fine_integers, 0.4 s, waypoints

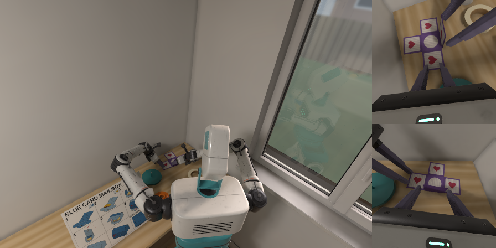R 610 55 62, 59 26 -77, 41 -91 0, 87. L 620 180 31, 21 -46 -86, -91 -41 -1, 36. Base. Camera -544 241 1218, 81 -15 -57, -14 -99 7
60969,5531,6186,-27635,-5878,-10040,8703,61950,18034,3134,23374,-15138,6452,3569,0,0,0

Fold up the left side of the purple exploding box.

60969,5531,6186,-27636,-5878,-10040,8702,60920,20461,2929,24017,-15560,5360,3569,8,6,-1
